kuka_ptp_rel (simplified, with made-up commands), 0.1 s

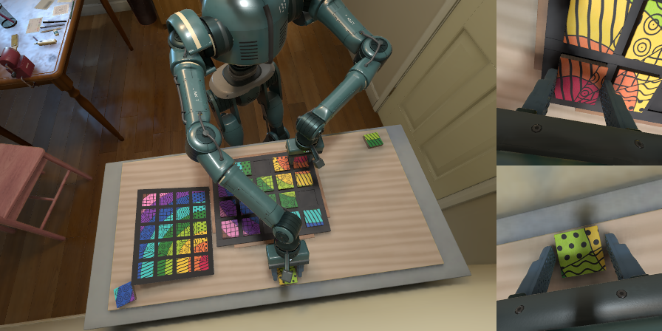R joints 85 24 -107 43 -105 53 55, 716 -318 34, 46 -23 -86, -43 -90 1, 63. L joints 83 4 -95 81 -97 84 53, 442 -58 45, 2 1 -100, -43 -90 -2, 53. Torso joints 463. Base. Camera 667 -386 820, -37 19 -91, 54 84 -4

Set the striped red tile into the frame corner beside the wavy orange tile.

R: PTP_REL {A1 -0.05, A2 -0.09, A3 0.02, A4 -0.14, A5 0.02, A6 -0.02, A7 -0.05}
L: PTP_REL {A1 -0.22, A2 -0.12, A3 -0.16, A4 -0.17, A5 -0.17, A6 -0.20, A7 -0.01}
L: GRIP(48.5)
